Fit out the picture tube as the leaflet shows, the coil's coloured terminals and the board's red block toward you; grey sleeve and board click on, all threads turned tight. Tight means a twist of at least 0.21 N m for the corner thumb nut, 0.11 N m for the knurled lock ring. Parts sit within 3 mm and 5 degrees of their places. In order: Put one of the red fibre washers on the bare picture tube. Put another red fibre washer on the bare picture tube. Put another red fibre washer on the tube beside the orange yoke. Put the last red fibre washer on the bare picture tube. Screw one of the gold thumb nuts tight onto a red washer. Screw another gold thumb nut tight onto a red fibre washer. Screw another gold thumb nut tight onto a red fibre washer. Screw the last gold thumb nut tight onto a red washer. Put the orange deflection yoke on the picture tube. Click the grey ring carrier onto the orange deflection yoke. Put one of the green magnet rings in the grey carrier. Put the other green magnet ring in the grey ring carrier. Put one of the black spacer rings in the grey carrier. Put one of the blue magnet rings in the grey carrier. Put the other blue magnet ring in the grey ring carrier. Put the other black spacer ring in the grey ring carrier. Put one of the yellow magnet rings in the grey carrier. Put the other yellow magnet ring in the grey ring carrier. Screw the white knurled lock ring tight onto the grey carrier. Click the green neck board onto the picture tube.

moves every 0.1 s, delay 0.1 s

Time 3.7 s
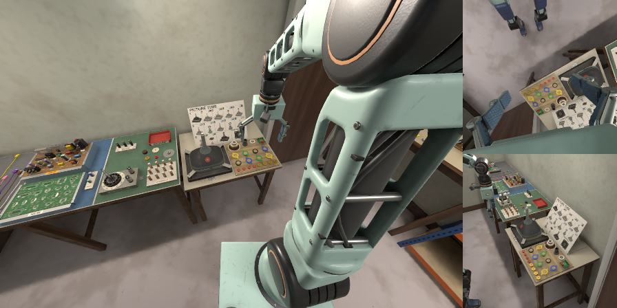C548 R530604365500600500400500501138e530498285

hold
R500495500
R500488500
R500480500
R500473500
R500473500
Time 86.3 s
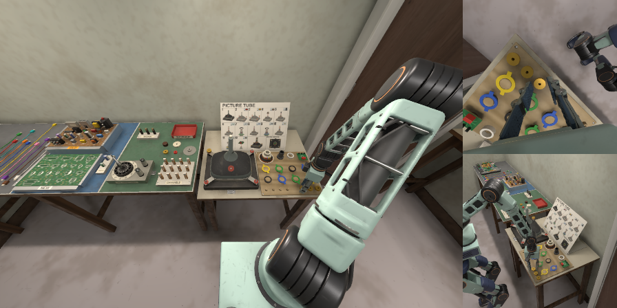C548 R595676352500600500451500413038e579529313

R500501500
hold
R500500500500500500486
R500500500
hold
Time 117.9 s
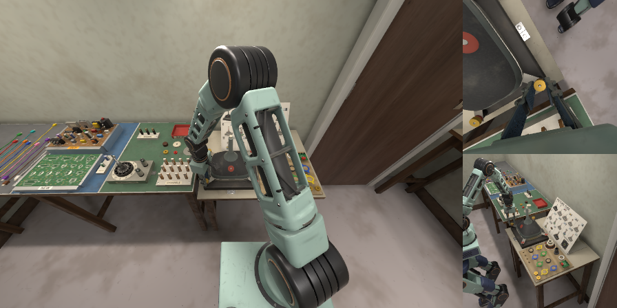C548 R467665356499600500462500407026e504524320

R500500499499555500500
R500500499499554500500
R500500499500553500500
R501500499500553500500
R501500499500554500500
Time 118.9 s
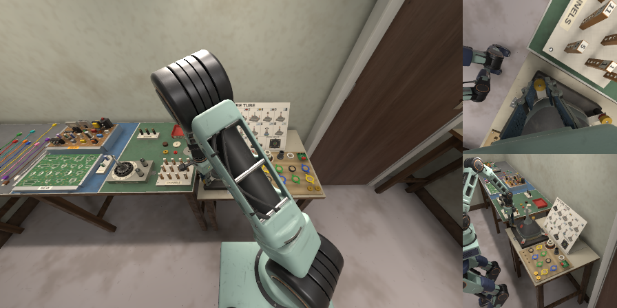C548 R467665356499600500436499577026e486524307

R500501499500554499500
R500501499500554499500
R500501499500554500500
R500501499500554500500
R500501500499552500500
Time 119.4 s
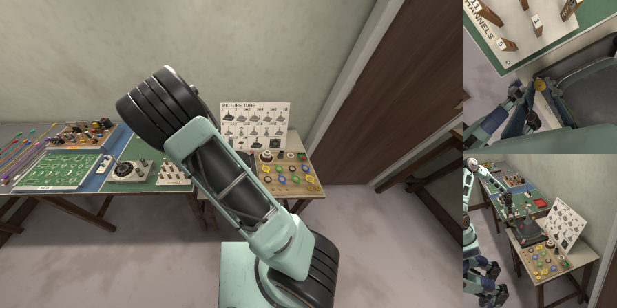C548 R467665356499600501532500595026e476527300

R500501500499544500500
R500501500500536500500
R500501499500533500500
R500501499500532500500
R500501500500532499500
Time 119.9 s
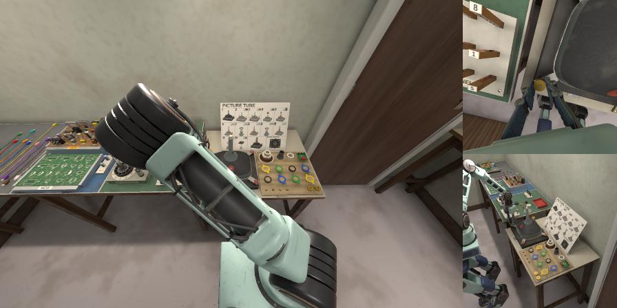C548 R467665356499600500587500548027e470531296

R500500500500529499500
R500500500500518500500
hold
hold
R500500500500501500511
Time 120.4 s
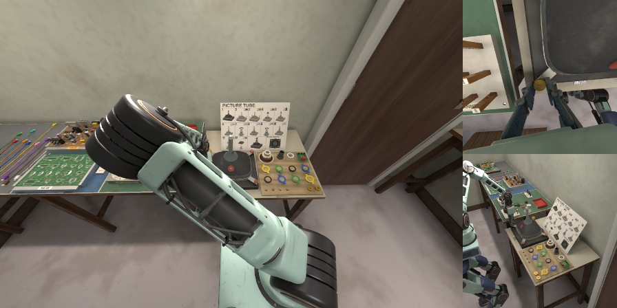C548 R467665356500600500598500518026e467534293

hold
hold
hold
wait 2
R501492500
R502481500500500500503
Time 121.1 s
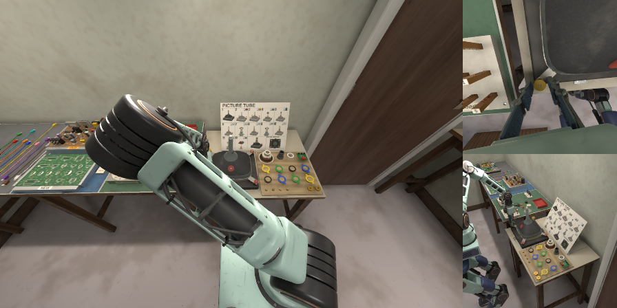C548 R467665356500600500599500517037e467534293

R506471500500499500503
R513465500500497500500
R526467500500493500500
R539473499499489500500
R547483499499485500500
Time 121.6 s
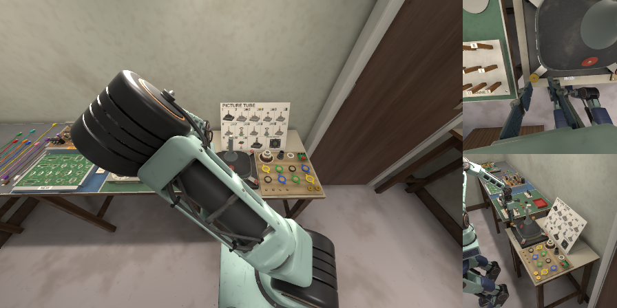C548 R474650356500600501597500522040e474523288

R550490499500481499500
R551496498500478499500
R552500499500476499500e526488514
R553503499500475500500e526491516
R551504499499476500500e528493517
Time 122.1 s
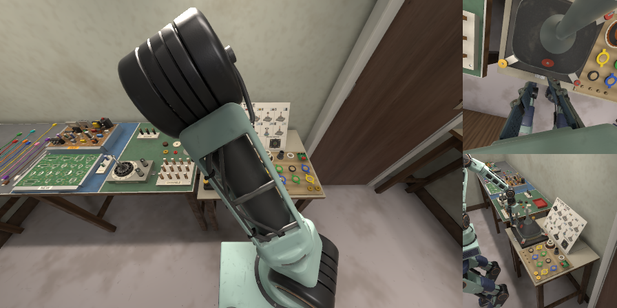C548 R501645355500600501583500556040e490513293

R551506499500476499500e529495518
R552507499500475499500
R552508499500475500500
R551509499500476500500
R551511499500475499500
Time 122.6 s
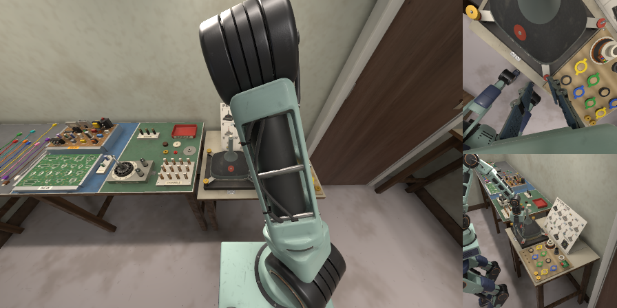C548 R530648354499600500549500587040e507510304

R550512498500475499500
R550512499500475500500
R551512499500475500500
R551513499500476500500
R549513499501476500500
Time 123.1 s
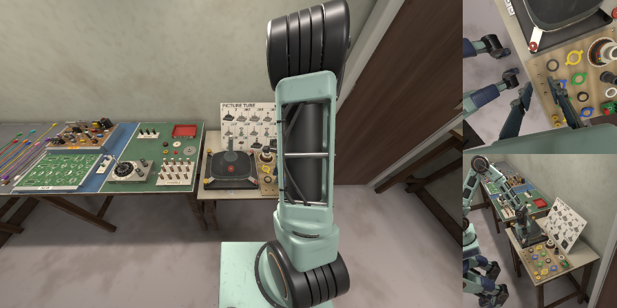C548 R558655353500600500504500600040e526513314

R549514498501476499500
R550515499500476499500
R549516499500480500500
R549516499500484500500
R547515499501488499500
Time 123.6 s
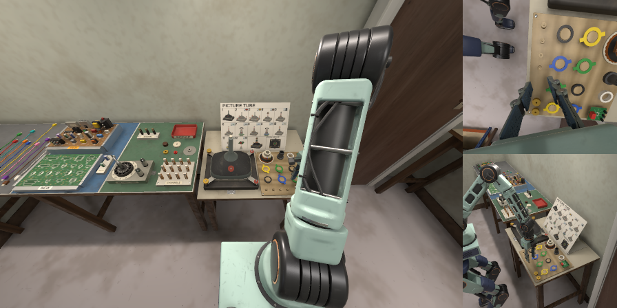C548 R585663352499600500461500592040e549520320

R543515499501492499500
R532513499
R520509499500499500500
R509504500
hold
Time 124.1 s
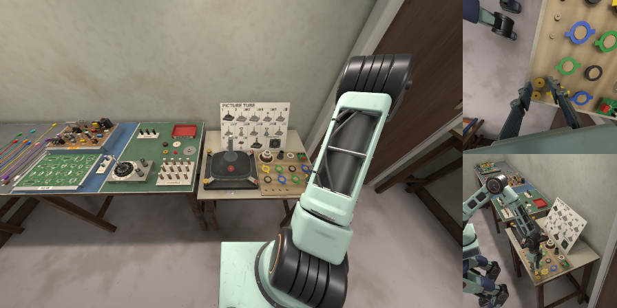C548 R605671352499600500450500586040e564528323

hold
hold
hold
R499506500
R499512501
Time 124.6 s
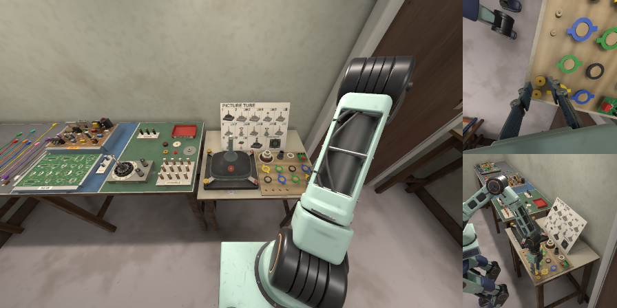C548 R606671352500600500450500586040e565529323

R500513501
R501511500
R500509500501500499500
R500507500
R500504500500500500500
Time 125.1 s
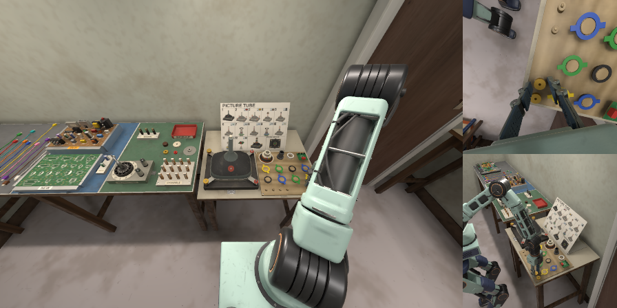C548 R605677352500600500449500586040e567532325

R500501500
hold
R500499500500500500483
R500500500
hold
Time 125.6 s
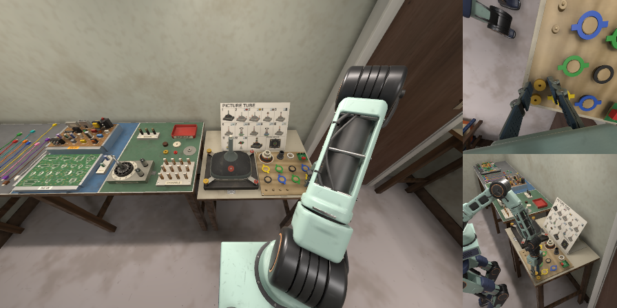C548 R605678352500600500449500586039e567533325

hold
hold
hold
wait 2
R500495500
R499488500500499500500
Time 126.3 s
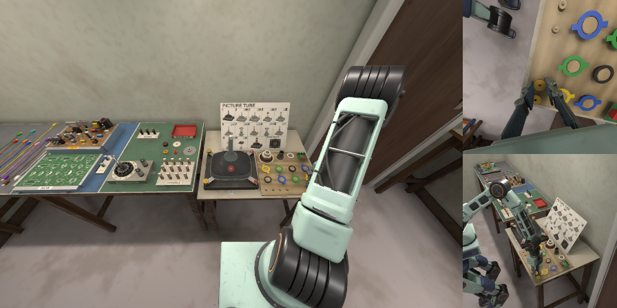C548 R605678352500600500449500586027e567533325

R498480500500498500500
R496473500500494500500
R487471500500479500500
R478473502500464500500
R476480502499456500500
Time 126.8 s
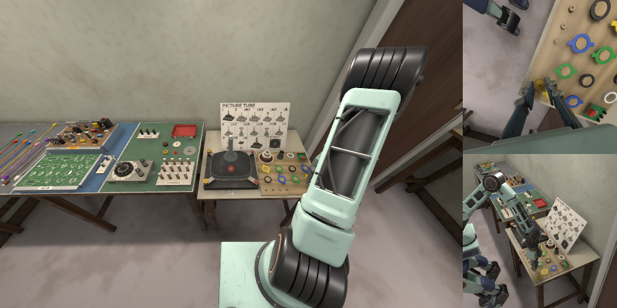C548 R601665352500600501431500572027e563524320

R478487501499453500500
R479491501500453501500
R479492501500453501500
R479494502500452500500
R479495502500453500500
